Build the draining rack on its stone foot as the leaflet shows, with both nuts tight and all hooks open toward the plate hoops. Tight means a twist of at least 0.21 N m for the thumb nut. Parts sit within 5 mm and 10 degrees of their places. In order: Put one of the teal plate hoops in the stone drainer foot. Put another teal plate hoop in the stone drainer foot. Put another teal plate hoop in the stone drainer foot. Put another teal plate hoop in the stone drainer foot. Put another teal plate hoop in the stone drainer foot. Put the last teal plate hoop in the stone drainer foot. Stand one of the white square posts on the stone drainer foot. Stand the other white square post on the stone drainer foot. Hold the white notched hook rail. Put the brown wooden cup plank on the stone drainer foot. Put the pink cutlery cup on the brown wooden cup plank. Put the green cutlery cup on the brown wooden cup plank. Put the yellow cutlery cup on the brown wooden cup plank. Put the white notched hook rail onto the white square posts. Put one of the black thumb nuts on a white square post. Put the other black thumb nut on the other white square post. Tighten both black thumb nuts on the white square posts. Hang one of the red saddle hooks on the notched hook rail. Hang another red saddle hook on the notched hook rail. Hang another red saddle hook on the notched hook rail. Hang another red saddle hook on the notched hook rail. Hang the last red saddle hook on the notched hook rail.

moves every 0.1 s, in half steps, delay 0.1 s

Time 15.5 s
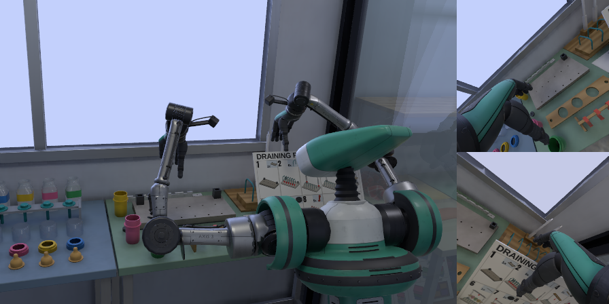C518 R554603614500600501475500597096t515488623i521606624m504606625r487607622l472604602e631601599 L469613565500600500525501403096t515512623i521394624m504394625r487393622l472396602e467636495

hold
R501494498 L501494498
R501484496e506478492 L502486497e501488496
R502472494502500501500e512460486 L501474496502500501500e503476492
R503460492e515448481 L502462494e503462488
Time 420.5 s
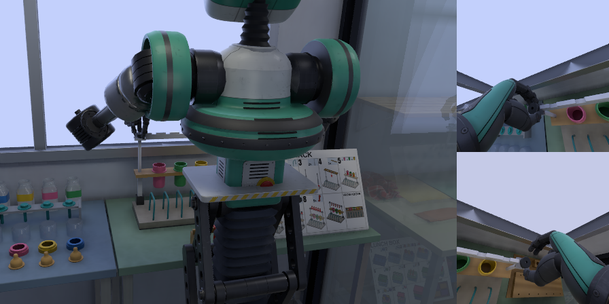C518 R500598646500600501498499600038t514520624i524573626m507573625r491540566l479539560e576570584 L428605621499600500563501422018t516470624i523439625m507434626r490460560l479460555e416575523

L499498498501560498500t501476491l500500498
L499498498501564498500t499477491i499511496m500513494r499499498l500499498
L501498498500564500500t498477492m500512495
L500498500502560501500t497478492r499499499l500499499
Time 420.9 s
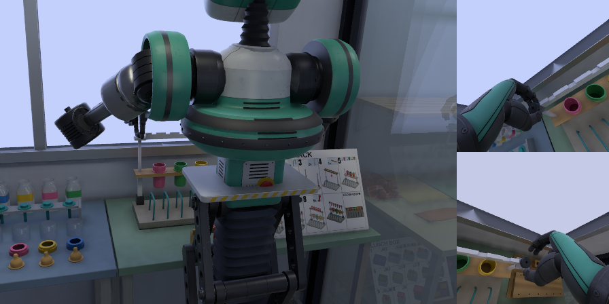C518 R500597646500600501498499600038t514520624i524573626m507573625r491540566l479539560e576570584 L428605621499600500528500404018t519470624i523438625m506436625r490459557l479460552e411572517

L499498502502540499500t496478492l500499499
hold
L502498499t492477492m500510496r500498499
hold
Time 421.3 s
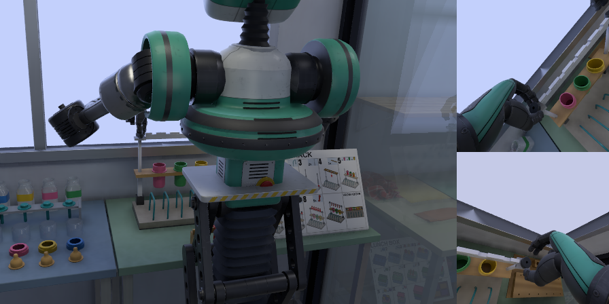C518 R500598646500600501498499600038t514520624i524573626m507573625r491540566l479539560e576570584 L428605621499600500501500400018t522470624i523436625m506438625r490458556l478459551e409571515

Lt493480493i499511496m500508496r500499499
Lt496492498i500505499m500504499r500501500
L502498499500500500500t501500500i500499500m500500499
Lt500501500m500499500
L502498501498496499500t500501500i500498500m500499500
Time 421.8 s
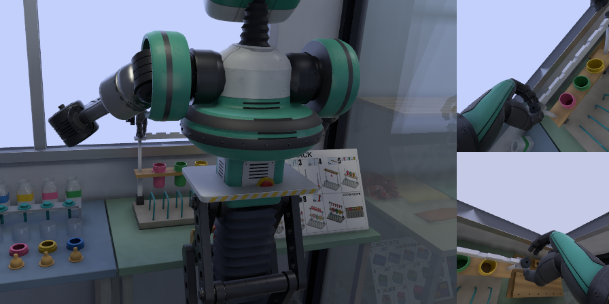C518 R500598646500600501498499600038t514520624i524573626m507573625r491540566l479539560e576570584 L428605621499600501501501400020t522472624i524436625m506436625r490458556l478459551e409571515

L502498501498468499500t500502500i500497500m500498500
L500500500500434500500t499504500i500495500m500495500r500500501l500500501
L500500500500414500500t496506500i500495500m500493500r500502503
L500500500500410500500t495504500i500496500r500502506l501502505
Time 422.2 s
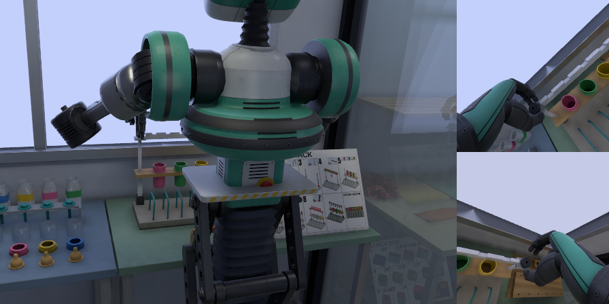C518 R500597646500600501498499600038t514520624i524573626m507573625r491540566l479539560e576570584 L428605621500600500532500405028t522475624i524431625m506432625r490458557l478459551e412573518

L500500500499436502500t495502500m501498500r500501504l500501503
L500500500499470502500t496498500i500502500m501502500r500500507l501502507e512498518
Lt498492500i500508500m500508500
Lt499497500i500501500m500501500
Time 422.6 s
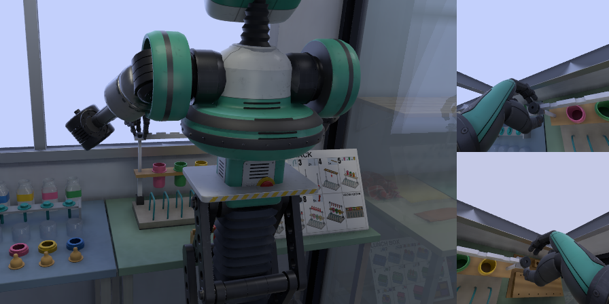C518 R501598646500600501498499600038t514520624i524573626m507573625r491540566l479539560e576570584 L428605621500600501565501424032t515477624i524430625m506430625r490460564l479461558e416574523

L499500498500502500500t501487497i499506499m500506498r500500499l500499499
Lt502475492i499512496m500512495r500500497l500500497
Lt504466485i498518494m499518492l501500497
Lt504468486m499519492r500500497l501499497
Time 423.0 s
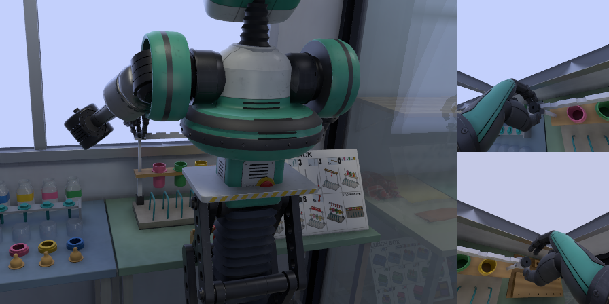C518 R500597646500600501498499600038t514520624i524573626m507573625r491540566l479539560e576570584 L428605621500600501564501423021t515470623i524436625m507432625r490460564l479461557e416574522

Lt504468486m499520492r500500497l501499497
Lr500500497
Lr500500497l500500498
L500498500498500499500t504469487l500500498
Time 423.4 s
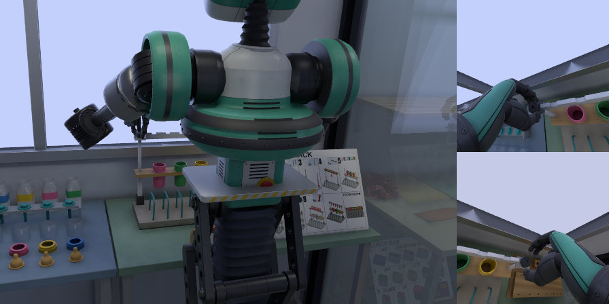C518 R500597646500600501498499600038t514520624i524573626m507573625r491540566l479539560e576570584 L428605621499600501564501423020t515469623i524436625m508433625r490460560l479460554e416574522

L500498500498520499500t504470487i498514495m498518492r500499497l500500498
L500498500500544500500
L501498498500560500500t504471488i498513496l500499499
L502498499500564500500t502472489m498515494r500499499
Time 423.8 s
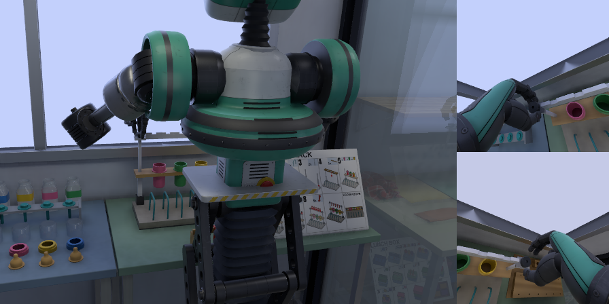C518 R500598646500600501498499600038t514520624i524573626m507573625r491540566l479539560e576570584 L428605621499600500551500414019t517469624i524436625m507435625r490459558l479460552e414573520

L502498501502564499500t500472489m499513495l500499499
L502498501502562499500t498473489r499499499l500499499
L504498501502542499500t496474490m500511495r499499499
L504498501500518500500
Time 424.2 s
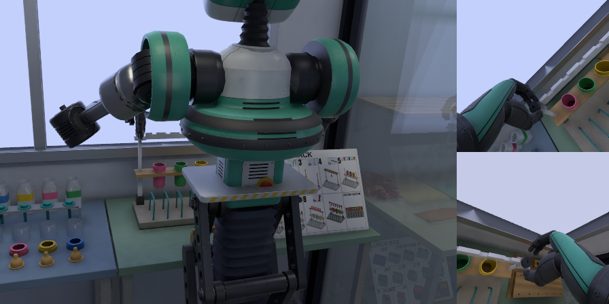C518 R500597646500600501498499600038t514520624i524573626m507573625r491540566l479539560e576570584 L428605621499600500508500400018t521469624i523435625m506436625r490458557l478459551e409571516

L504498501500504500500t494475490r500499499
Lt493475490
Lt497478492i499512496m500509496
Lt496490497i500505498m500504498
L504498499500498500500t500501500i500499500m501500500
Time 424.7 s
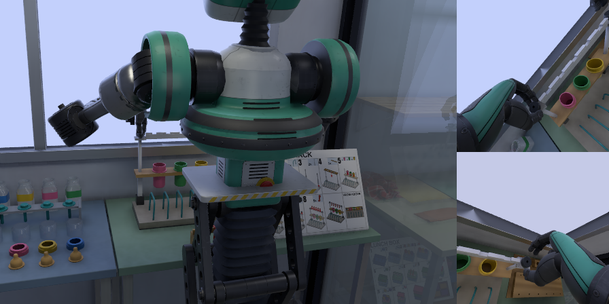C518 R500597646500600501498499600038t514520624i524573626m507573625r491540566l479539560e576570584 L428605621499600500500500400018t521469624i523435625m505437624r490457556l478458551e408571515

Lt500501500m500499500
L504500501500498500500t500501500i500498500m500499500
L502500501498472499500t500501500i500497500m500498500
L501500498498436499500t500503500i500496500m500496500
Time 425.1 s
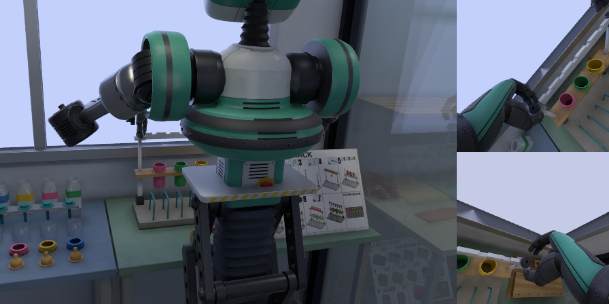C518 R500597646500600501498499600038t514520624i524573626m507573625r491540566l479539560e576570584 L428605621499600500504500400023t521472624i523433625m505434625r490457556l478458551e409571516

L501500498500414500500t497507500i500496500m501494500r500500503l501502502
L500500500499408502500t495506500m501495500r500501504l501502505
L500500500499432502500r500502507l500501504e530506535
L498498499499466502500t496499500m501500500r500502508l500501507
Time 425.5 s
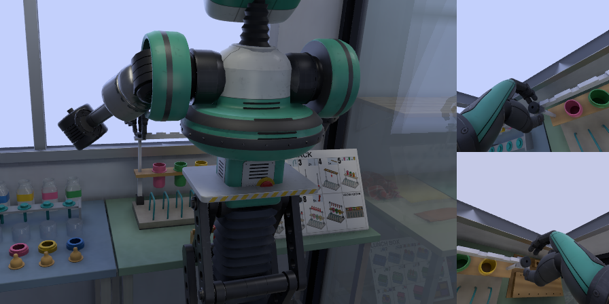C518 R500597646500600501498499600038t514520624i524573626m507573625r491540566l479539560e576570584 L429605621500600500558500419034t518478624i523429625m506428625r490458559l479460554e415574522

Lt498492500i500506500m500507500
L498500499500500500500t499489500i500511500m500511500
Lt500494499i500502500m500502499r500501500l501500500
Lt501485495i499505498m500506497r500500497l501499498
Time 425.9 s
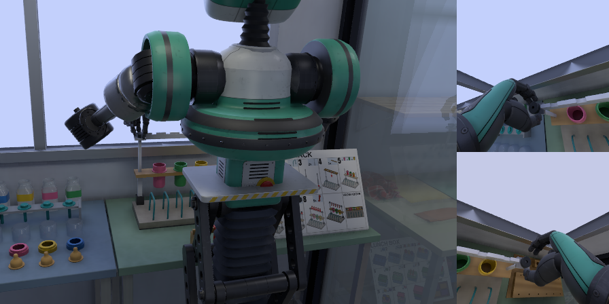C518 R500597646500600501498499600038t514520624i524573626m507573625r491540566l479539560e576570584 L428605621500600501564501423022t515472625i524435625m506434626r490460566l479461560e416574523

Lt503472489i498510496m499512494l501500497
Lt503470487i498515495m499517493r500500497
Lt503469487i498516495m499519492r500500497l500500498
Lm499520492r500500497l500500498
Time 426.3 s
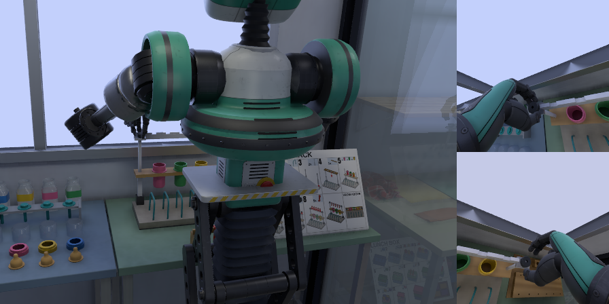C518 R500598646500600501498499600038t514520624i524573626m507573625r491540566l479539560e576570584 L428605621500600500564501423020t515469623i523436624m506432625r490460563l479461557e416574523

Lr500500497l500500498
Lm500519492r500500497l501499498
hold
Li499513496r500499497l500499498
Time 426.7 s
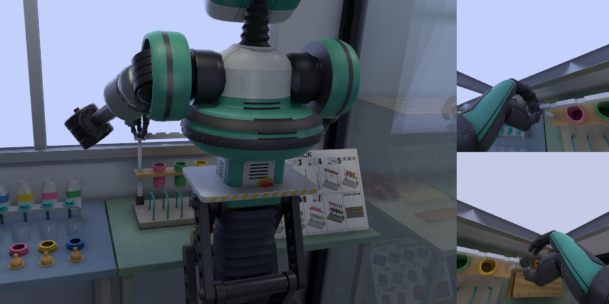C518 R501598646500600501498499600038t514520624i524573626m507573625r491540566l479539560e576570584 L428605621500600501564501423019t515469624i523437624m506433625r490460560l479461554e416574523

L499498498500510500500
L498498499500526500500t504470487m498517492l500499498
L498498499500534500500
L498498499500538500500t502472489i497512496m499516493r500499499l500499499
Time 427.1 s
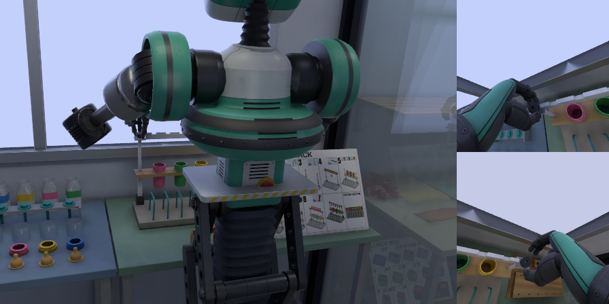C518 R500598646500600501498499600038t514520624i524573626m507573625r491540566l479539560e576570584 L428605621499600500557501418018t516469623i524437625m506433625r490459557l479459552e414574521

L498498499500538500500t500473489
L500498500500538500500r499498499
L500498500500532500500t497474489m501514494
L500498500502526501500t495475489i499513495m501513494
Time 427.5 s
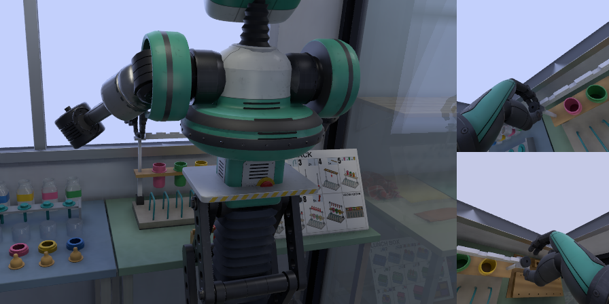C518 R500597646500600501498499600038t514520624i524573626m507573625r491540566l479539560e576570584 L428605621499600500530500405017t521468623i523436625m505436624r490458556l478458551e411572517

L500498500502522501500
L502498499501520498500t493475490m500512495
L502498501501520498500
L502498501500520500500t492474489m500513494
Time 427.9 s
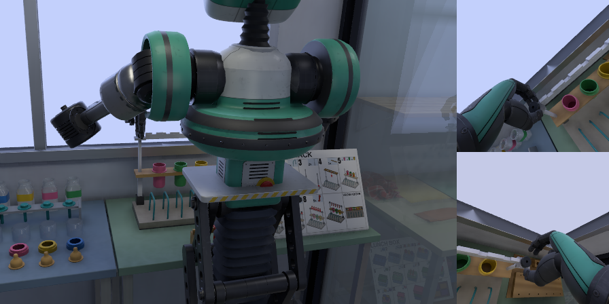C518 R500598646500600501498499600038t514520624i524573626m507573625r491540566l479539560e576570584 L428605621499600500517500401017t521468623i524436624m506436624r490457556l478458551e409571516

L502498501500520500500
L502498501500520500500
L502498501500516500500t490473488i499515495
hold
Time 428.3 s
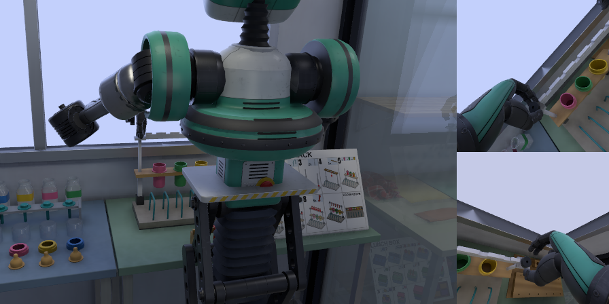C518 R500597646500600501498499600038t514520624i524573626m507573625r491540566l479539560e576570584 L428605621499600500502500400017t522468623i523435625m505436624r490457556l478458551e409571516

hold
Lt493475490i499514495m500511495
L502498499500500500500t495489496i499506498m500505498
Lt500501500i500499500m501500500
L502498499500494500500m500499500
